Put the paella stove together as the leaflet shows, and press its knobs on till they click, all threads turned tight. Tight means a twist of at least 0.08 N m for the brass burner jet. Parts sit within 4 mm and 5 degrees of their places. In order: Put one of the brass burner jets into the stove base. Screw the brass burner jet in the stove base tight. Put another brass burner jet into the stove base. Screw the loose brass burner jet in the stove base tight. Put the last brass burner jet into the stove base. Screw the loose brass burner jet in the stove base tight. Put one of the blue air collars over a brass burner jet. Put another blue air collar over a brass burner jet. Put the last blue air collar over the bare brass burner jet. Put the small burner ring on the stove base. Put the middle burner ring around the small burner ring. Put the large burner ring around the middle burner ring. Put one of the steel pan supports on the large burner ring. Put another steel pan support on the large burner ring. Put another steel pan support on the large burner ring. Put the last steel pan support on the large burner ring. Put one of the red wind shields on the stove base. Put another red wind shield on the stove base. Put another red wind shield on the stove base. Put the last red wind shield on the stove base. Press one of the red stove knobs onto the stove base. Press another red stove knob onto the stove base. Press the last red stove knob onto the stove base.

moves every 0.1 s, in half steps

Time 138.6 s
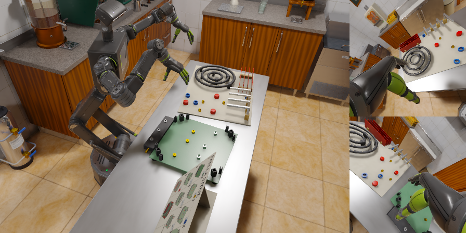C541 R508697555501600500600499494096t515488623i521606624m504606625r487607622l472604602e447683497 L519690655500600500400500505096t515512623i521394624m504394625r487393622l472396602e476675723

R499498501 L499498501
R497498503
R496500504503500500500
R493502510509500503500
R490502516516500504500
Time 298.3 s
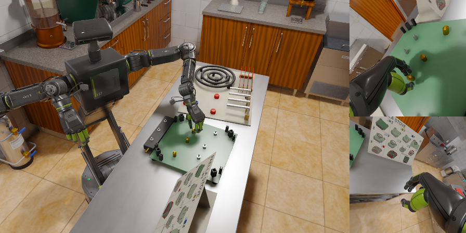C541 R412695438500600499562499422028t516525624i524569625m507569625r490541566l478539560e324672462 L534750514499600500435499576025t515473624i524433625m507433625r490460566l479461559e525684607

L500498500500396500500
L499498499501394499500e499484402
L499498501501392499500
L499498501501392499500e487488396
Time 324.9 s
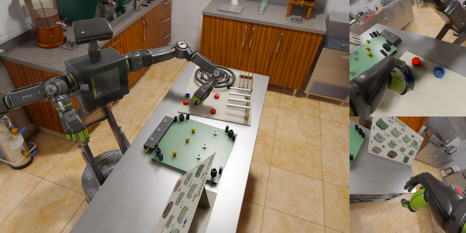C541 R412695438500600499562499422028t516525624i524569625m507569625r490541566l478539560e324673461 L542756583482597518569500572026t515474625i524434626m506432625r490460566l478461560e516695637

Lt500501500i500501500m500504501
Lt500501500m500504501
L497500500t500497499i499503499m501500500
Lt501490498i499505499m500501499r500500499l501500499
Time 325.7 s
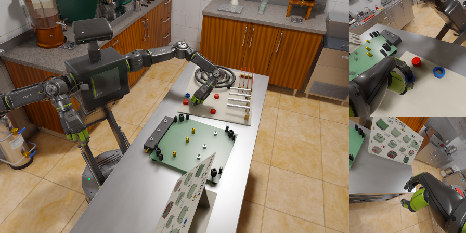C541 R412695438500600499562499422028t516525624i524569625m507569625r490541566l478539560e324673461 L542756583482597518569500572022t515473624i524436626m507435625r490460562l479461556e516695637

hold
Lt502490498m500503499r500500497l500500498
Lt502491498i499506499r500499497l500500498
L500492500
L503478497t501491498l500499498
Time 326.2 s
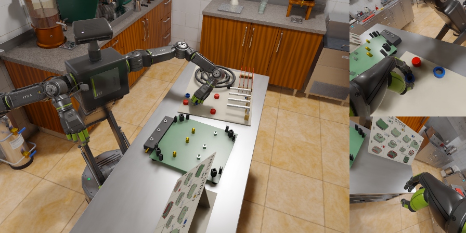C541 R412695438500600499562499422028t516525624i524569625m507569625r490541566l478539560e324673461 L542756583482597518569500572023t515473624i524435626m507435625r490459558l479460553e516695636

L501464490m499502499r499499499
L498452484
L489438471500498500500e503486491
L482424449500494500500r500499499l500499499e505480486
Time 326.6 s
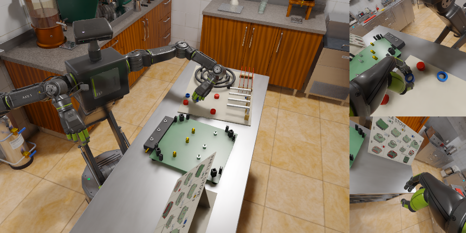C541 R413695438500600499562499422028t516525624i524569625m507569625r490541566l478539560e324673461 L542746579482597517569500572023t515473624i524435626m506435624r490459557l479460552e516694635

L473430424500492500500e512478473
L465452403501492501500
L462470389500490500500
L462484383500490500500
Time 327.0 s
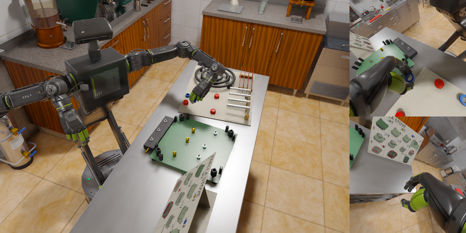C541 R412695438500600499562499422028t516525624i524569625m507569625r490541566l478539560e324673461 L535735559481597517564499577022t515473624i524435626m506435624r490458557l478459551e520689627

L461492385500488500500t502489498i499508498m500503500r500499499
L461496385500488500500t502488497m500504499e517478433
L461500385499488499500
L462498383499488499500i498509497
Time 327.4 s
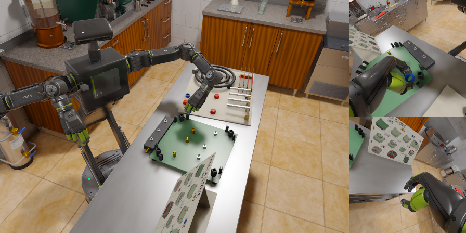C541 R412695438500600499562499422028t516525624i524569625m507569625r490541566l478539560e324673461 L527735534480597516558499582022t515472624i524435626m506436625r490457556l478459551e524685612

L462498383497488500500
L464500385497488500500t501488497e504488412
L464500385499488499500e498484407
L464500385499488499500
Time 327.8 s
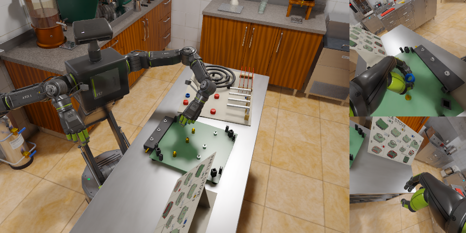C541 R412695438500600499562499422028t516525624i524569625m507569625r490541566l478539560e324673461 L520735508478597514551499586022t515473624i524436626m506436625r490457556l478459551e525683592

L462502383499488499500
L462504383499490499500
L464508388497490500500e472506396
L467518396497492500500e465510403
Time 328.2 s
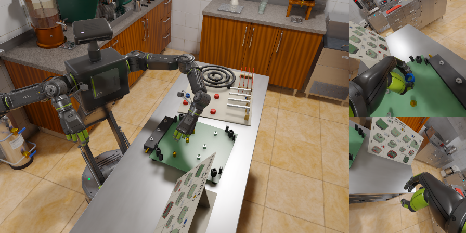C541 R412695438500600499562499422028t516525624i524569625m507569625r490541566l478539560e324673461 L511736483477597512544499590022t515473624i524436626m506436625r490457556l478459551e521683570

L476530421499494499500
L486538456
L497530483
L501514499t501490497i499507498m500502499
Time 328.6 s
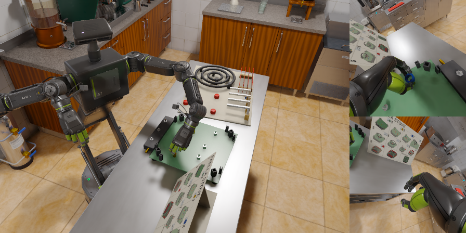C541 R412695438500600499562499422028t516525624i524569625m507569625r490541566l478539560e324673461 L508743471477597512542499591022t515473624i524436626m506436625r490457556l478459551e516687559

Lt501491498
hold
hold
Lm500501500
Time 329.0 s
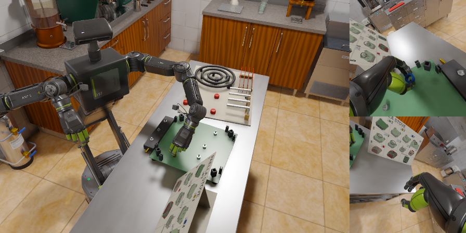C541 R412695438500600499562499422028t516525624i524569625m507569625r490541566l478539560e324673461 L508743471477597511542500591022t514473624i524436626m506436624r490457556l478459551e516688559

hold
L503498506
hold
hold
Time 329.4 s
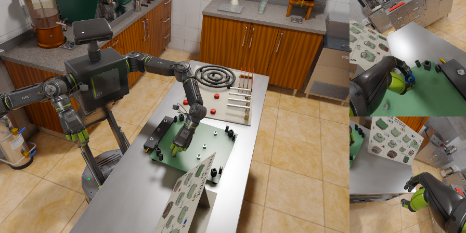C541 R412695438500600499562499422028t516525624i524569625m507569625r490541566l478539560e324673461 L508743471477597511542500591022t514473624i524436626m506435625r490457556l478459551e517688559

hold
L502500504499498499500
L504500507498498496500
L507500507498500496500
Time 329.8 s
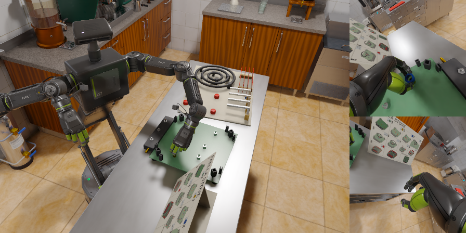C541 R412695438500600499562499422028t516525624i524569625m507569625r490541566l478539560e324673461 L509744471479597510541499591022t514473624i524436626m506435625r490457556l478459551e517687560

L504502504
L500506503
L499508501
L499508501
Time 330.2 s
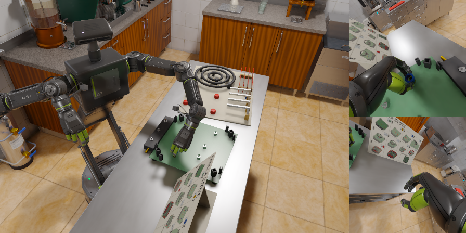C541 R412695438500600499562499422028t516525624i524569625m507569625r490541566l478539560e324673461 L509746471479597510541499591022t514473624i524436626m506435625r490457556l478459551e517688560

L500508503
L500508503
L502510504
L502512504
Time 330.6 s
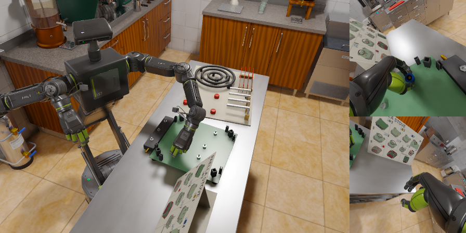C541 R412695438500600499562499422028t516525624i524569625m507569625r490541566l478539560e324673461 L509748471479597510541499591022t514473624i524435626m506435625r490457556l478459551e517689560

L502512504
L502510504t502492498m500503499
L500510503
L500510503
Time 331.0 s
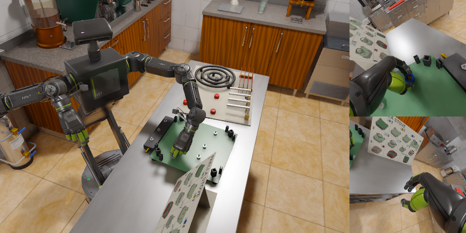C541 R412695438500600499562499422028t516525624i524569625m507569625r490541566l478539560e324673461 L509750471479597510541499591022t515473624i524435626m506435625r490457556l478459551e517691560

L500498503t502489498i499508498
Lt501491498
hold
hold
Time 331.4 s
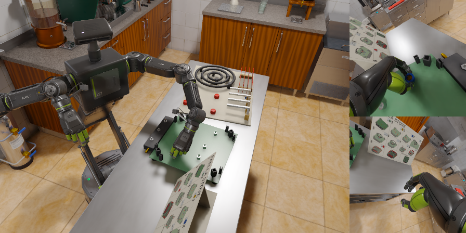C541 R412695438500600499562499422028t516525624i524569625m507569625r490541566l478539560e324673461 L509750471479597510541499591022t515473624i524435626m506435625r490457556l478459551e517691560

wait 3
L499496504
L499496504499500499500
L497498503
hold
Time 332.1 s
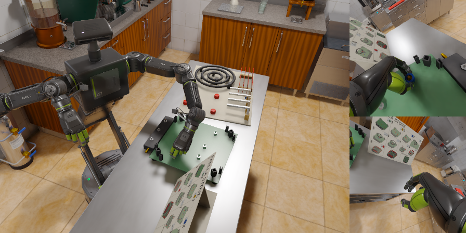C541 R412695438500600499562499422028t516525624i524569625m507569625r490541566l478539560e324673461 L509750471480597510541500591022t515473624i524436626m506436625r490457556l478459551e517691560

L497500503
L497502503
L500504503
L502506504
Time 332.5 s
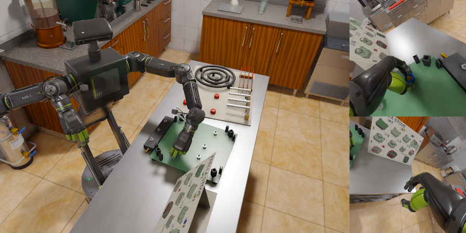C541 R412695438500600499562499422028t516525624i524569625m507569625r490541566l478539560e324673461 L509751471480597510541500591022t515473624i524436626m506436625r490457556l478459551e517691560

L502506504
L502508504
L500510503
L500510503
